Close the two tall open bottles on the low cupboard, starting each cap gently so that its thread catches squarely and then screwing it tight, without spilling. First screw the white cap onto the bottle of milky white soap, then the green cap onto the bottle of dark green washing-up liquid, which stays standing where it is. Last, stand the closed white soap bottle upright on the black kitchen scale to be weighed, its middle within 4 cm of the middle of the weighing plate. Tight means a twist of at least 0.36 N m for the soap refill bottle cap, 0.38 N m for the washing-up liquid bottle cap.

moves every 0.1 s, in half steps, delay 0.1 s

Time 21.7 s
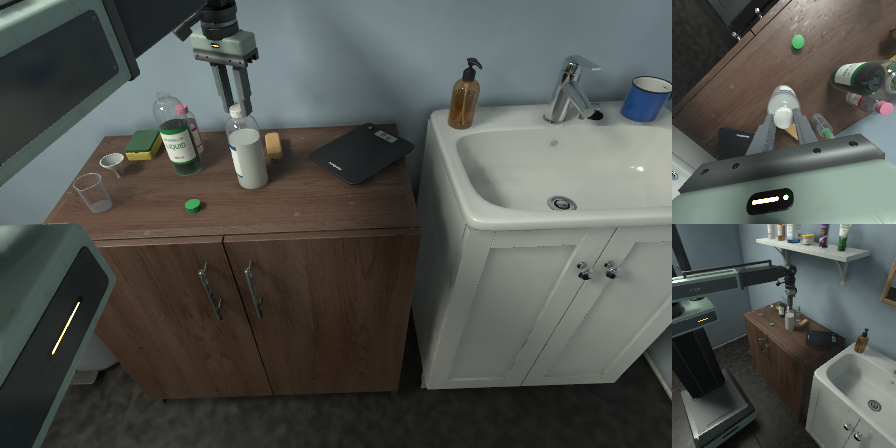C544 R447603443499600500409499541031e443536418

hold
R500500500500508500500
R500500500499518498500
R500500500499534498500
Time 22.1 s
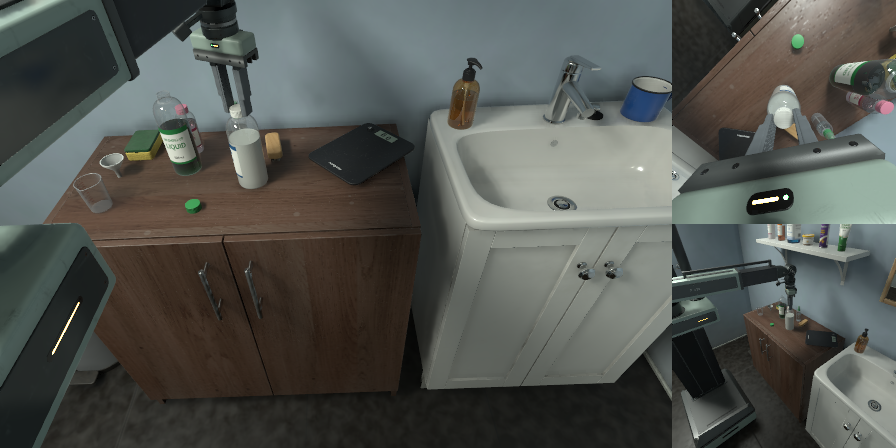C544 R447603443500600500410500543031e443536418

R500500500500546500500
R500500500500552500500
R500500500500550500500
R500500500500530500500
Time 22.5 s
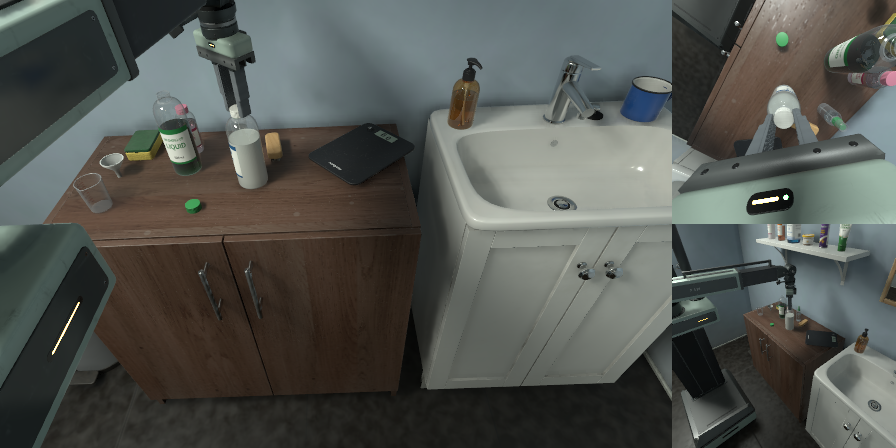C544 R447603443500600500428500569031e443536418

R500500500500510500500
hold
hold
hold
